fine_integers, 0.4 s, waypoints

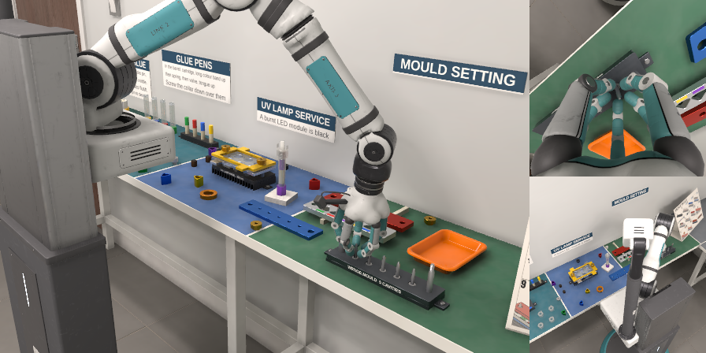R 402 -435 49, 4 14 -99, 100 1 4, 22, tips 0 -19 147, 19 -8 145, 11 15 146, -11 16 146, -18 -6 146. Base. Camera -470 -1050 633, 64 67 -37, 72 -69 1
40217,-43482,4875,-21508,-21803,-2027,2234,0,-1923,14657,1948,-771,14518,1137,1525,14614,-1119,1567,14614,-1840,-582,14630,0,0,0

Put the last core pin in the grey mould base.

40276,-43421,5753,-21518,-21797,-2019,2414,0,-1953,14663,2244,-714,14637,1196,1627,14624,-1170,1697,14666,-1896,-615,14643,1,0,2
